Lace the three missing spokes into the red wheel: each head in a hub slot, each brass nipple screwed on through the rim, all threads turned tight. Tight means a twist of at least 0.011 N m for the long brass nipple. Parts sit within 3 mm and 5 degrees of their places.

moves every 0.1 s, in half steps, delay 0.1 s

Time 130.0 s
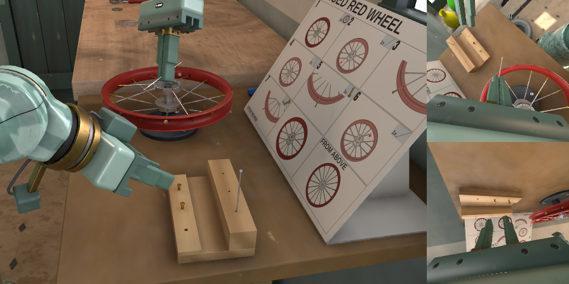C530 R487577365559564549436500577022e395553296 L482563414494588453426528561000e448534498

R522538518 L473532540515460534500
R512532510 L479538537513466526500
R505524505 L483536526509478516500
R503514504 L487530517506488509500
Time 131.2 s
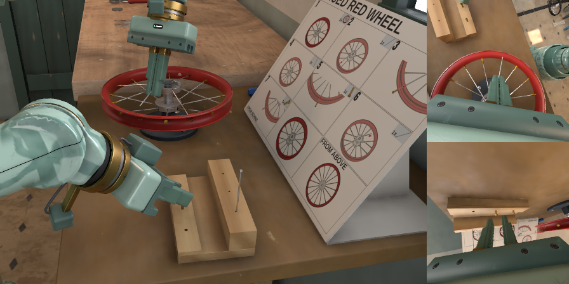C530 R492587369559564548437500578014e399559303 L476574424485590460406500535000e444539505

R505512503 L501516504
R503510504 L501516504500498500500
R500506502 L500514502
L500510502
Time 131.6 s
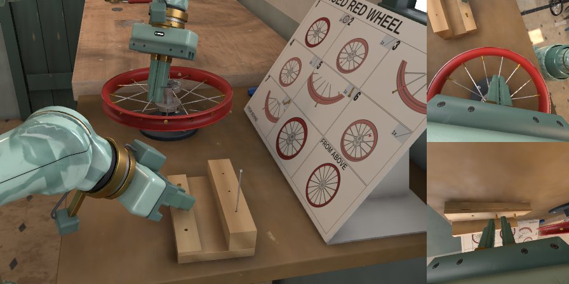C530 R493589369559565548437500578014e400560304 L476578425486590460406500534000e444540506

L500508502
L498506502
hold
R500500500 L500502500
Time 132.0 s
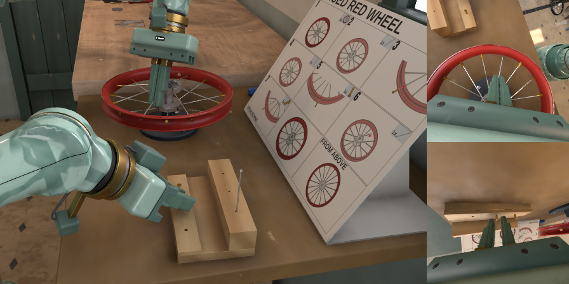C530 R493590369559565548437500578014e400560304 L476580425486590460406500534000e444541506

R500500500500500500486
hold
L498498500
hold
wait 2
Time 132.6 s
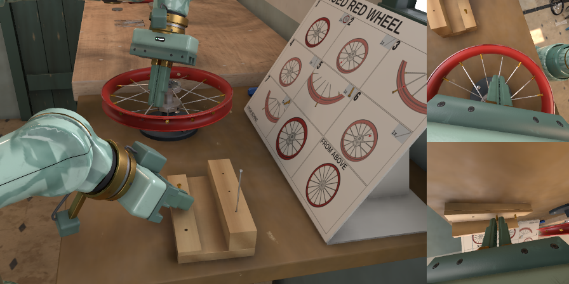C530 R493590369559565548437500578006e400560304 L477580425486590460406500534000e444542506

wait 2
R498494500 L500498500500496498500
R498488500 L500498500500494498500
R498476502 L500500500
R498462502502500500500
R495444505505502503500
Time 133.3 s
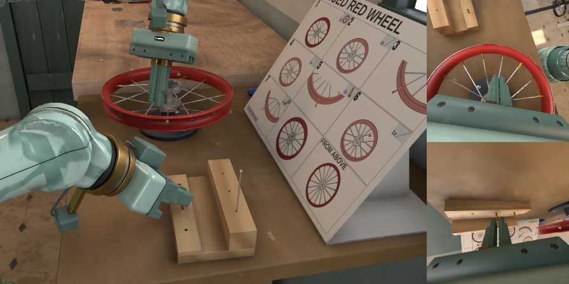C530 R493587369559564548437500578006e400559304 L477580425487590459405501531000e443542507

R490434510510506508500 L498498498
R487438515518516517500 L497498496
R483450518528524525500 L497500495
R482464520535528532500 L496500493
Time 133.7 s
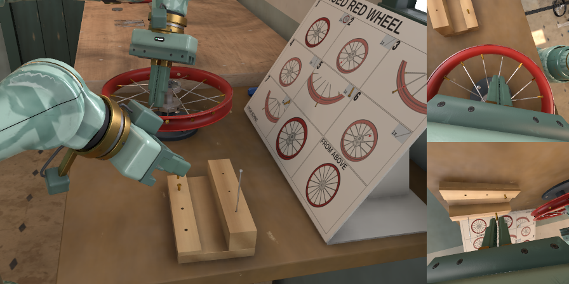C530 R492575371558565550442490581006e402554303 L477580425487590459405501531000e444542507

R482472520538530535500 L496500493
R480478522538532537500 L497500496
R478482525536532538500 L498500498
R478486525537534540500
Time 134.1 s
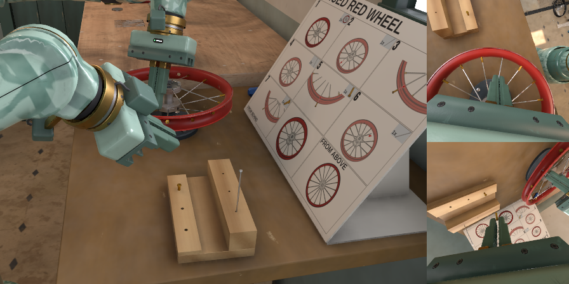C530 R488569376553565555468455584006e403553304 L476580424487590459405501531000e444542506

R478488525537534540500
R477488527535532540500
R475492529533532542500
R475496529533532542500
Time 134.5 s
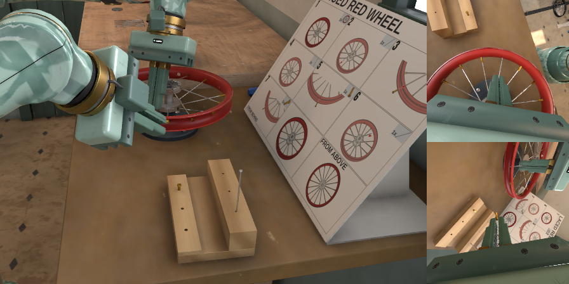C530 R483566381548565560505430571006e403556306 L476580424487590459405501531000e444542506

R477496527533532542500
R475500528531532545500
R475502529530532545500
R477506529530532545500
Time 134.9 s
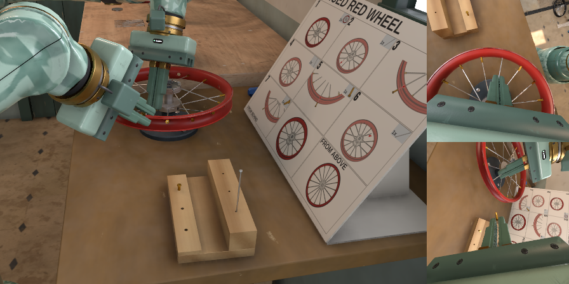C530 R478566387541564565545424547006e404559309 L476580424487590459405501531000e444542506

R477508529528532545500
R477510527528532545500
R479510527526532546500
R481514526526532548500
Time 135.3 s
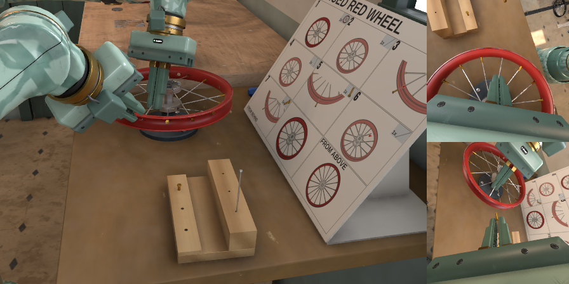C530 R473567393535564569577438518006e405564312 L476580424487590459405501531000e444542506

R481516526524532548500
R482520524524532548500
R484524524522530549500
R487532525519526545500
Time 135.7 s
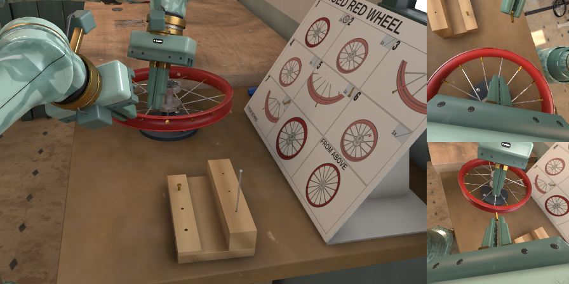C530 R469571399529562572595470488006e404570317 L476580424487590459405501531000e444542506

R490538522516522538500
R491534518511516524500
R495526513504508511500
R497514507501504504500
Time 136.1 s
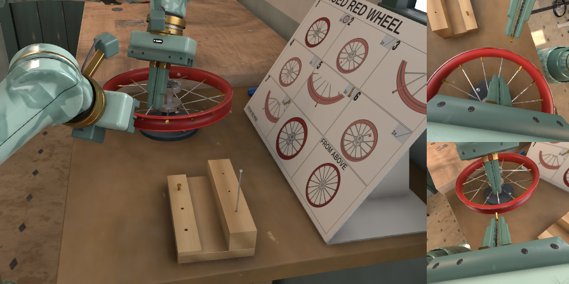C530 R467579403524561575595499470006e403577321 L476580424487590459405501531000e444542506

R498504502
hold
hold
R500500502 L498500500504500499500
R504504501 L498502498505500497500
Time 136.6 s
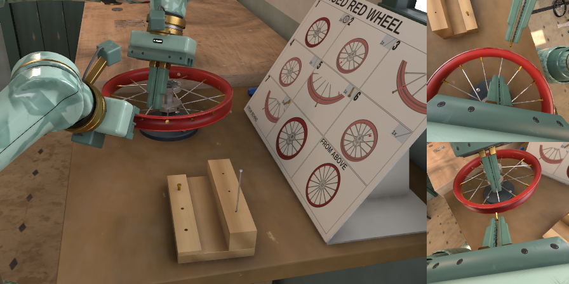C530 R467581404524561575595501468006e402578322 L476580424487590459405501531000e444542506

R509508502500498498500
R511510506 L498500498502500500500
R510508508
R508504509
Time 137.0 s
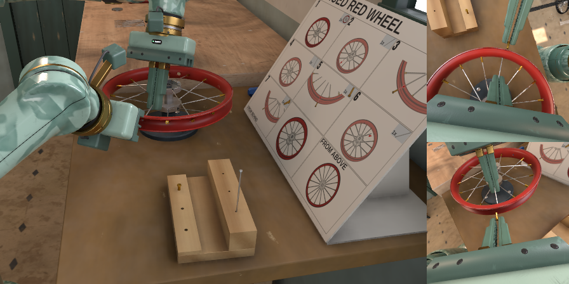C530 R469582405524561575595500469006e403578323 L476580424489592462405501531000e444542505

R506500509
R504498509
R504498507
R501498504
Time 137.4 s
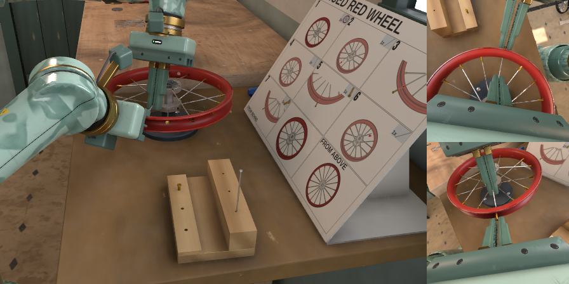C530 R470583407524561575595500469006e404578325 L476580424489592462405501531000e444541505

hold
R498498500
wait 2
L498498498498500500500
L498498498496500503500
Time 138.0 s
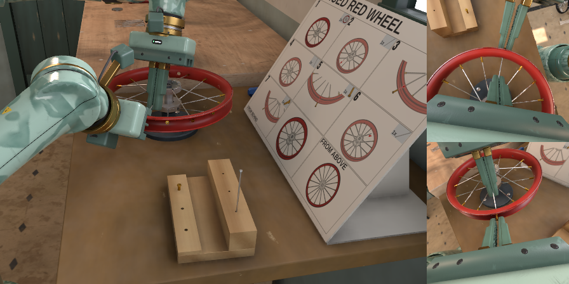C530 R471583408524561575595500469006e404578326 L476580424489592462405501531000e444541505

hold
hold
hold
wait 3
R498500502500502500500
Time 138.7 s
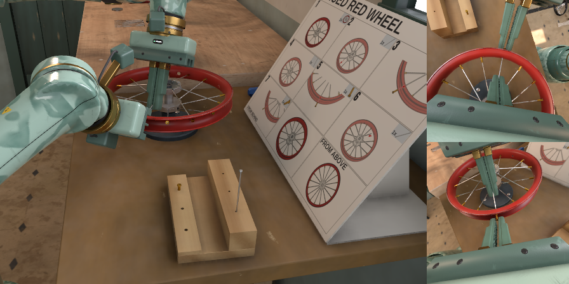C530 R471583408524561575595500469006e404578326 L476580424487591461405500531000e444542505

R499500504
R501498504
R501498504
R501498506
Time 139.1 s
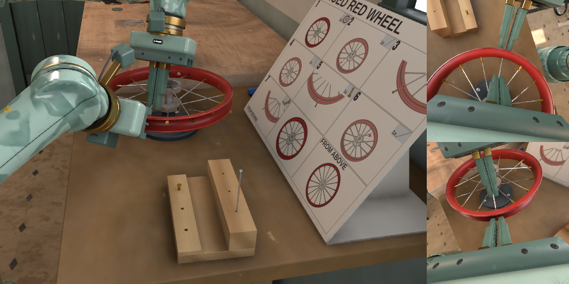C530 R471583409525561575595500468006e404578326 L476580424487591461405500531000e444542505

R501498506
hold
hold
R498498500
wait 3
R498498500502500500500
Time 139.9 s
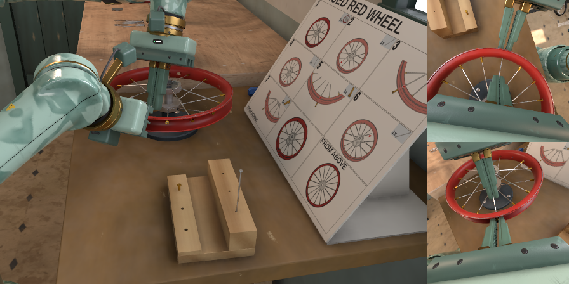C530 R471583410525561575595500468006e405578327 L476580424487591461405500531000e444542505

hold
hold
R498498502
hold
R498498502
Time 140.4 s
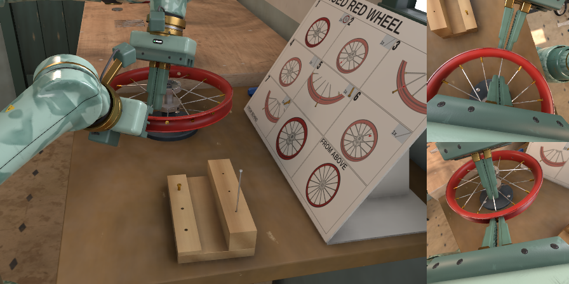C530 R471583410525561575595500468006e405578327 L476580424487591460405500532000e444542505

R498498502
R498498502500500498510
R498498502500500498508
R498498500500500500500
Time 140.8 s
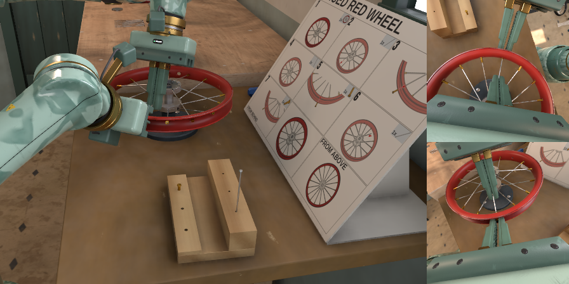C530 R471583410525561575595500468014e405578327 L476580424487591460405500532000e444542505

hold
R500500498498500500500
R499502494489500504500
R496504489479500508500
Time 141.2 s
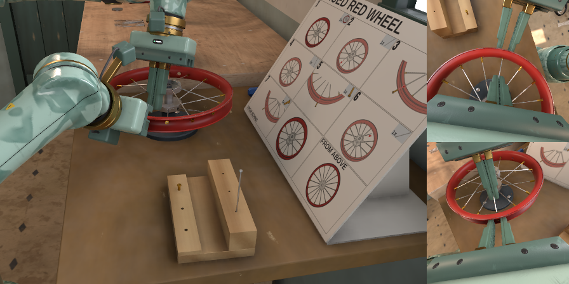C530 R471583410525561575595500468014e405578327 L476580424487591461405500531000e444542505

R495506487473500509500
R497506484473500509500
R496502489483500506500
hold
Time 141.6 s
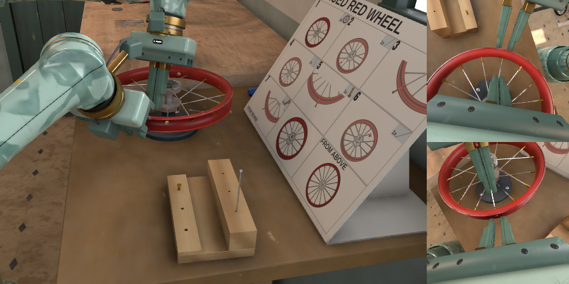C530 R471584407521575563595500468014e410569327 L476580424487591461405500531000e444542505

hold
R500498500500500500487
hold
hold
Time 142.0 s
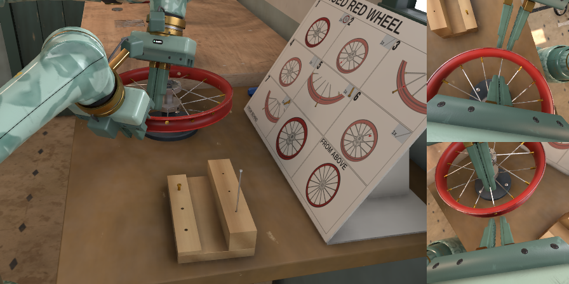C530 R471584407521577561595500468000e410568327 L476580424487591461405500531000e444542505

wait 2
R498498502
R499498504
R499498506
R502496508
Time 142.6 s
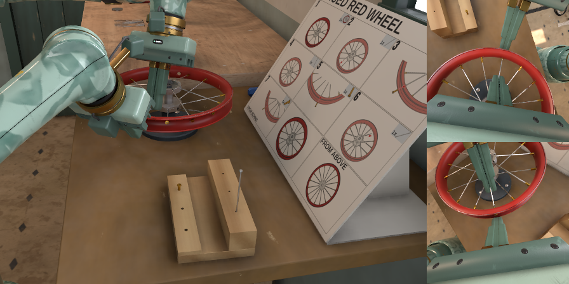C530 R471584407521577561595500468000e411568327 L476580424487591461405500531000e444542505

R502494508
R501494506
R501494506
R501494506
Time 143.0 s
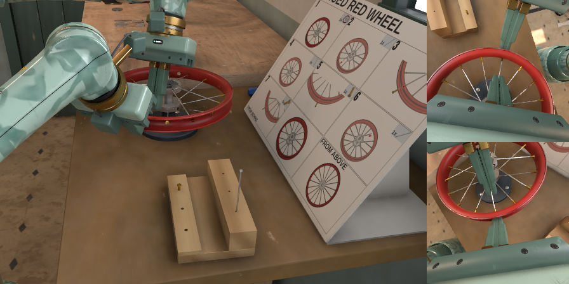C530 R471583409521577561595500468000e411567328 L476580424487591461405500531000e444542505

R499494506
R499496506
R499496506
hold
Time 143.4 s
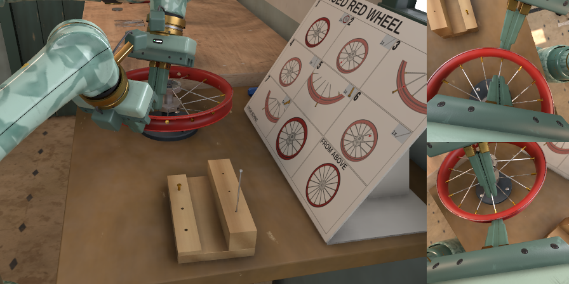C530 R472583410521577560595500468000e412567329 L476580424487591461405500531000e444542505

R499496506
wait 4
R498498502
R498500498
R494502491
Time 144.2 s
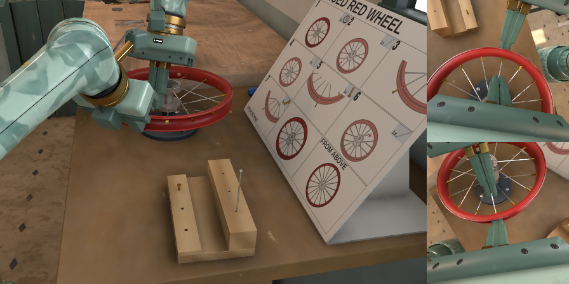C530 R472582410521577560595500468000e412566329 L476580424487591461405500531000e444542505

R493504483500500500510
R491498477500500500507
R491490477496500501510
R496476489491500504500
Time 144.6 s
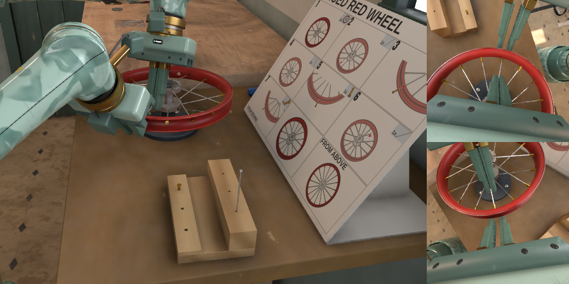C530 R470583407521577560595500468008e411567326 L476580424487591461405500531000e444542505

R499464504483500506500
R504460522477500507500
R511464534473500509500
R515476544471500510500
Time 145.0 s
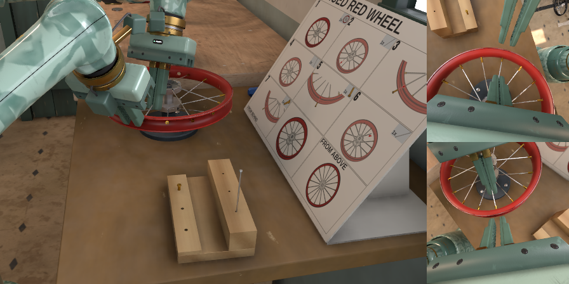C530 R470576407518584551595500468010e416557329 L476580424487591461405500531000e444542505

R513490546473500509500
R509498535481500506500
R506502521488500502500
R502502510
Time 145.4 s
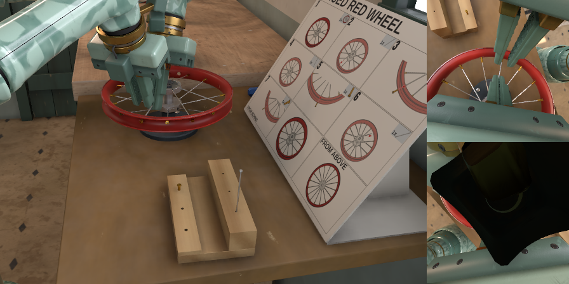C530 R473574416512593535595500468010e422544344 L476580424487591461405500531000e444542505

hold
hold
hold
R500502498
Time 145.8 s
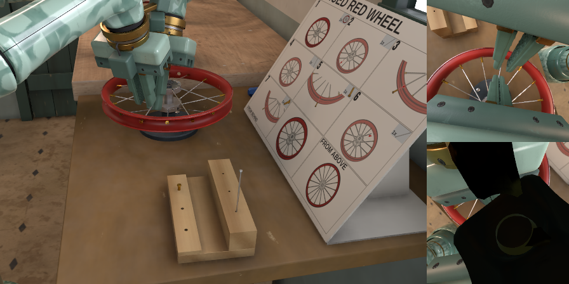C530 R474574417511594533595500468010e422543347 L476580424487591461405500531000e444542505

R500508498
R500516498
R498520498
R498522498
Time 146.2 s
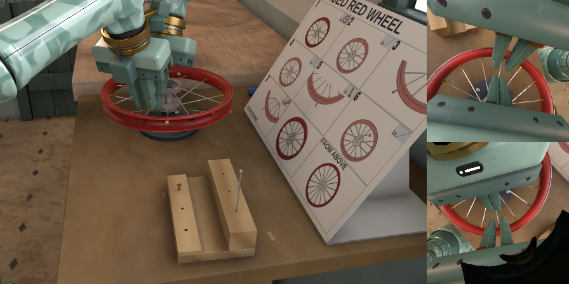C530 R474577417511594533595500468010e422544346 L476580424487591461405500531000e444542505

R498520498
R500516500
R500512500
R498506500
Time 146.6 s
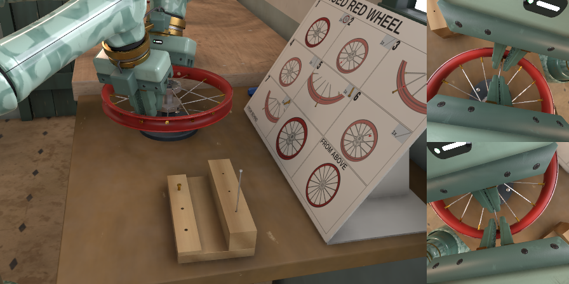C530 R474581417511594533595500468010e421547346 L476580424487591461405500531000e444542505

R498502500
R498500500
R498500500500500500490
hold
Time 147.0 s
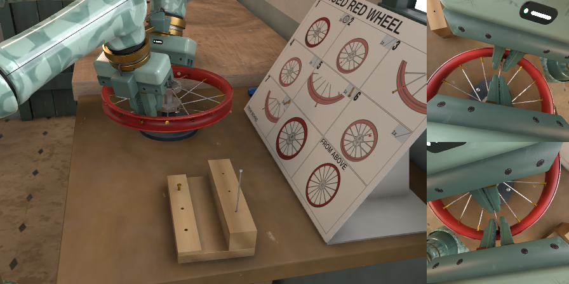C530 R474582417511594533595500468010e421548346 L476580424487591461405500531000e444542505

hold
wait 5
L498498500500500500510
hold
hold
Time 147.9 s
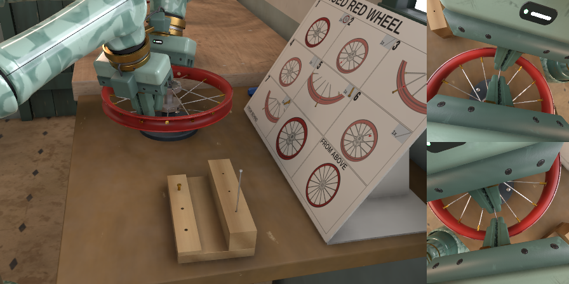C530 R474582417511594533595500468003e421548346 L476580423487591461405500531010e444542505

hold
L498498500504498511500
L498498500513494534500
L496498501522488557500
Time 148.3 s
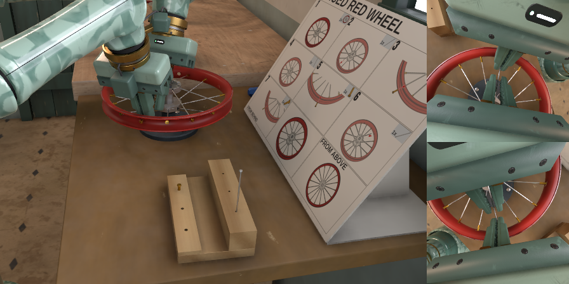C530 R474582417511594533595500468003e421548346 L476580424482591463405493530010e445542504

L494498501527482574500
L492494502525482574500
L494492499521486561500
L496494499514490538500
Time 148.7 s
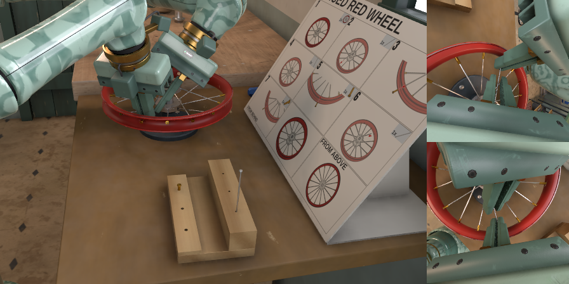C530 R474582417511594533595500468003e421548346 L475580424441576473419443515010e451538487

L498496498507494517500
hold
hold
hold
L498500502
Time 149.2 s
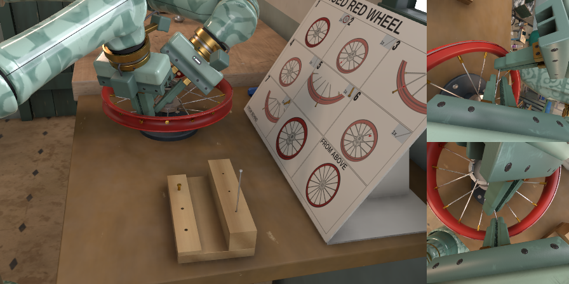C530 R474582417511594533595500468003e421548346 L475579424433569474427432509010e452538479

L498500502500500498490
hold
hold
hold
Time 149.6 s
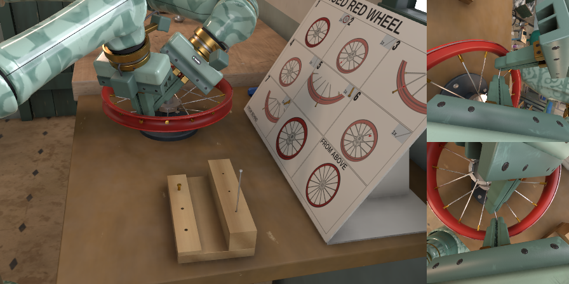C530 R474582417511594533595500468003e421548346 L475579424433570474426433509000e452538480

L498500500500502498500
L498500500496504489500
L500502500491506475500
L502502500486510460500
L502502498482512453500
